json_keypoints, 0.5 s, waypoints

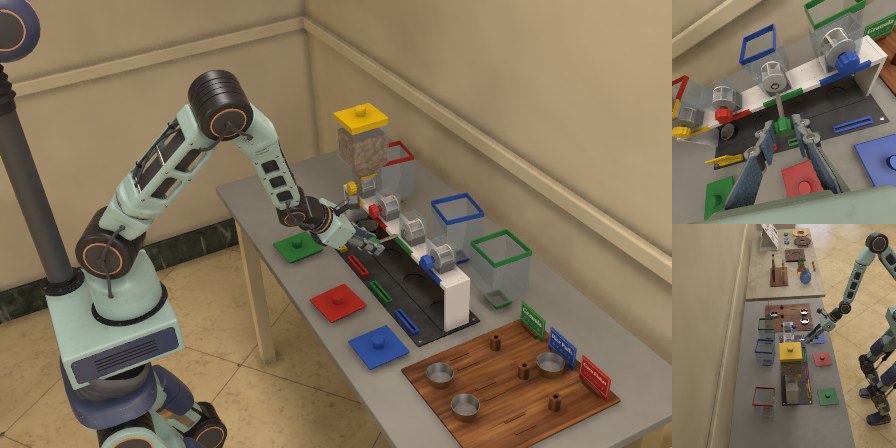R 591 33 926, 71 13 -69, 0 -98 -19, 29. Base. Camera -31 -1219 1945, 32 76 -57, 90 -44 -8
{"arm": {"points": [505.7, 17.3, 1009.0, 590.7, 57.3, 930.4, 590.4, 9.2, 920.9]}, "base": [0.0, 0.0, 0.000]}

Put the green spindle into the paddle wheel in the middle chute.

{"arm": {"points": [539.5, 17.7, 1010.0, 624.1, 53.3, 930.3, 623.6, 14.9, 922.2]}, "base": [-0.1, 0.0, 0.000]}
